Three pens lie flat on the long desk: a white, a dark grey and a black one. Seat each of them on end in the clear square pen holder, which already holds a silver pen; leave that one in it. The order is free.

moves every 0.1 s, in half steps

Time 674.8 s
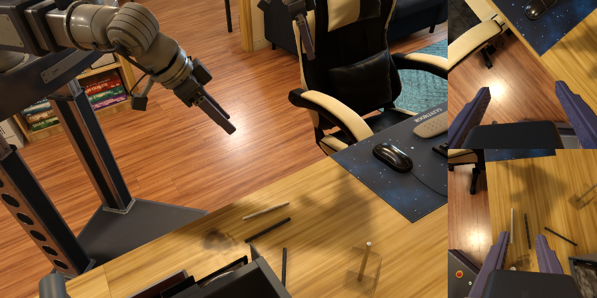C539 R494593388550585515526501404032e441540389 L550600470530595492483497402080e508540480

R525478564501484482500 L482492530498496491500
R515486539501490490500 L487494519
R505492520 L493496511500498498500
R501496504
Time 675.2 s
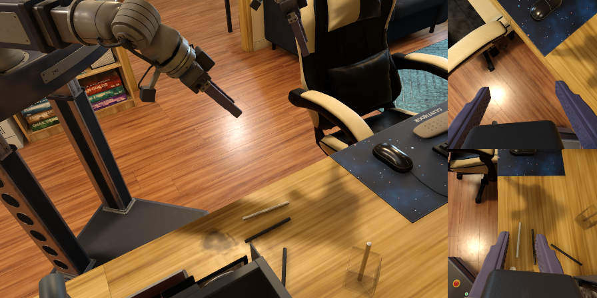C539 R497591395555582518532500405032e440540394 L548599473533594492484497401080e503540484

L500498500
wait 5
R500498500
R500502500 L500502500
R500510500e500512500 L500510500e500512502
R500518500e498522500 L500520500e500522502
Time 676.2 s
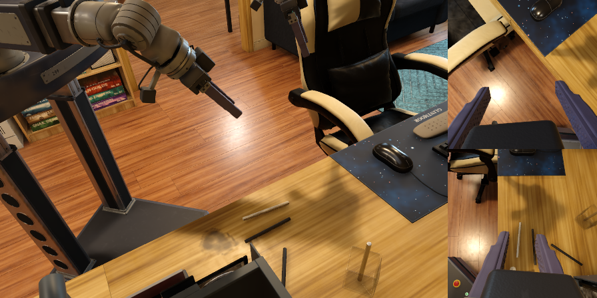C539 R497592395554582518532500405032e440541394 L548600473533594492485497401080e503541483

R500528500e498530500 L500528500e498530501
R500536500e498538500 L500536500e498538501
R500544500e500544500 L500544502e500544500
R500552500e502548500 L498552501e502548500
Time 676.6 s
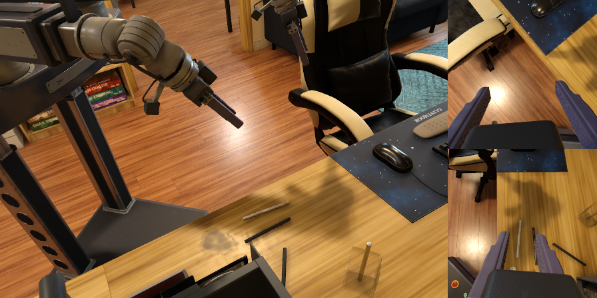C539 R497599395554582518532500405032e440548394 L548607473533594492485497401080e503548484

R500558500e506548501 L498558500e506548500
R498558500500500498500e506548501 L500560500e507548498
R498556501e502548500 L500558500e506548500
R498554501e500548500 L500556500e500548500
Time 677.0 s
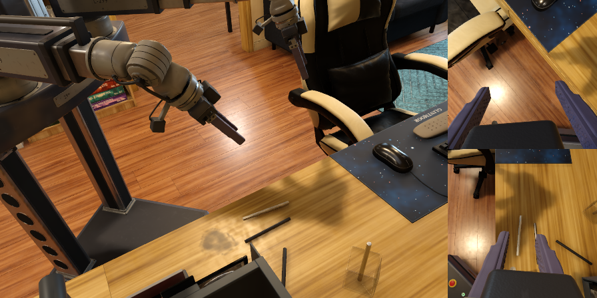C539 R497610395553583518532500405032e440558394 L548617473532595493485497401080e504558483

R500556500e502548500 L498558500e500548500
R500554500e502548500 L500556500e500548500
R500554500e502548500 L500556500e500548500
R500554500e500548500 L500556500e500548500
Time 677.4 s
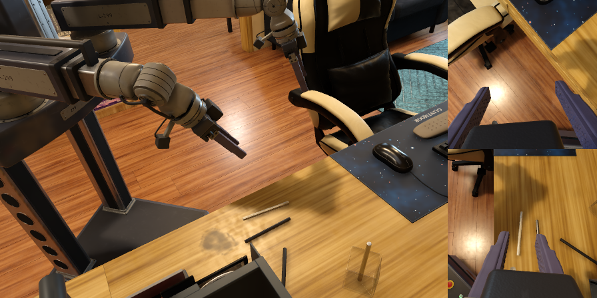C539 R497620395553583518532500405032e440568395 L548627473532595493485497401080e504568483

R500554500e502548500 L498556500e500548500
R500554500e502548500 L498556500e500548500
R498556500e502548500 L500558500e502548500
R500556500e502548500 L500558502e502548500
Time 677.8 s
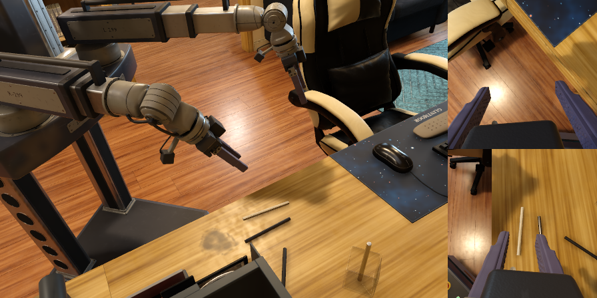C539 R497630395553583518532500405032e441578394 L548637473532595493485497401080e504578483

R500556500e502548500 L500558502e502548500
R500556502e502548500 L500558500e500548500
R498556501e500548500 L500558500e500548500
R498554500e500548500 L500556500e500548500
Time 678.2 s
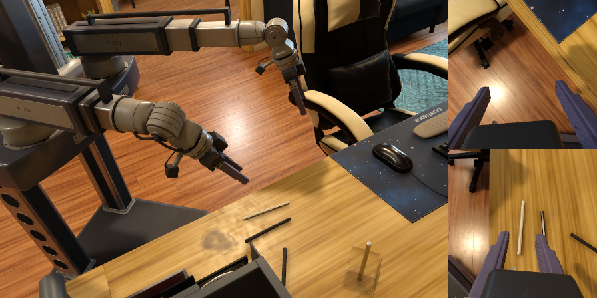C539 R497640395553583518532500405032e441588395 L548647473532595493485497401080e504588483

R500554500e500548500 L498556500e498548501
R500556500e502548500 L500558500e500548500
R500554500e502548500 L500556500e500548500
R500552500e500548500 L500556500e500548502
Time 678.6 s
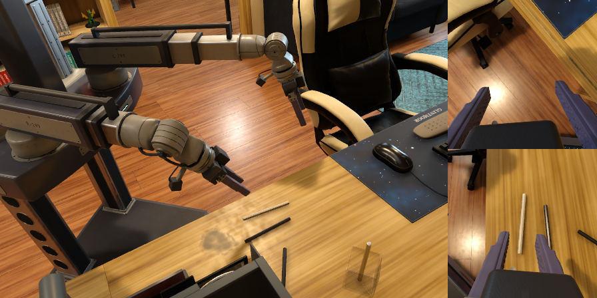C539 R497650395553583518532500405032e441598395 L548657473532595493485497401080e504598483

R500556500e502548500 L498558500e500548500
R500556500e502548500 L500558500e500548500
R500554500e500548500 L500556500e500548500
R498554500e500548500 L500556500e500548502
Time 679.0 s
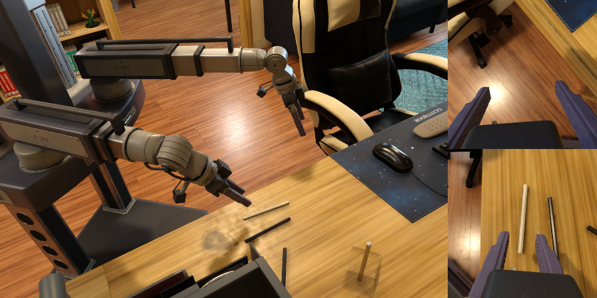C539 R497658395553583518532500405032e441608395 L548666473532595493485497401080e504608483

R498552500e498548500 L498554501e498548501
R500548500e496548499 L500550500e495548503
R500538500e494544499 L500540500e493544502
R500528500e496532499 L500528500e496532501
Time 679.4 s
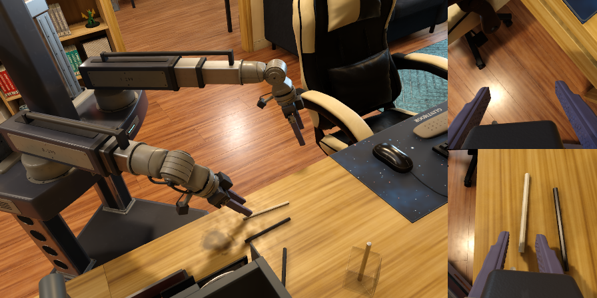C539 R497669395555582518532500405032e440618394 L548677473533594492485497401080e503618484

R498516500e498520500 L498516500e498520501
R500506500 L500506500
hold
hold
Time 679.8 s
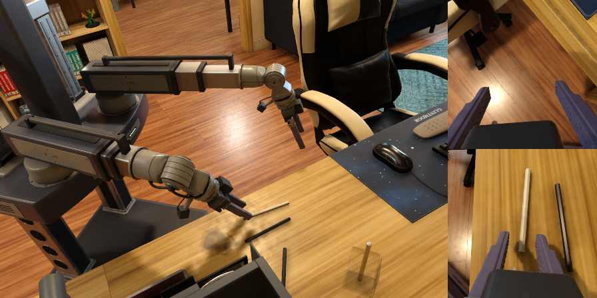C539 R497671395555582519532500405032e440620394 L548679473533594492485497401080e503620483

hold
R500506500499500506500
R502514500497500512500
R504518501496500515500
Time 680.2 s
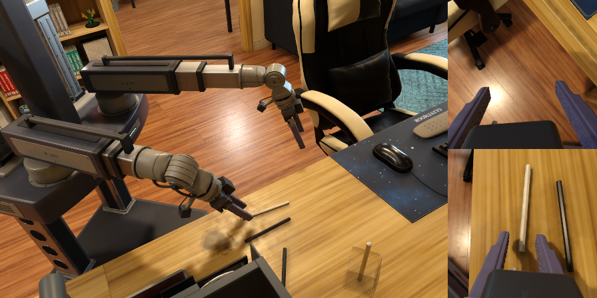C539 R497673395551585517532500405032e442620395 L548679473533594492485497401080e503620484

R504518501494500515490
R504516501494502515500
R502514500496500515500
R502512500497500514500
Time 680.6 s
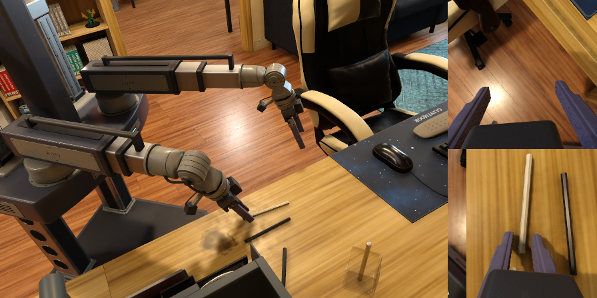C539 R498676395542590514532500405022e448620396 L548679473533594492485497401080e503620483

R502510500498500510500
R500506500499500506500
hold
hold
R500498500500500500478
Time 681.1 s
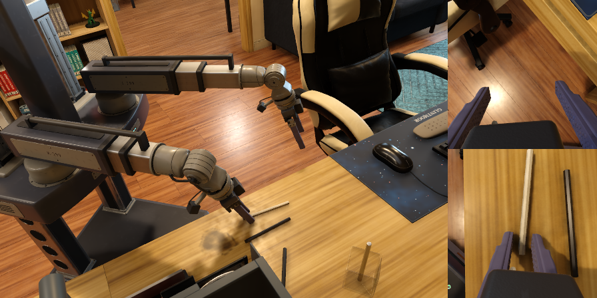C539 R498677395538591513532500405022e451620396 L548679473533594492485497401080e503620484

hold
hold
hold
hold
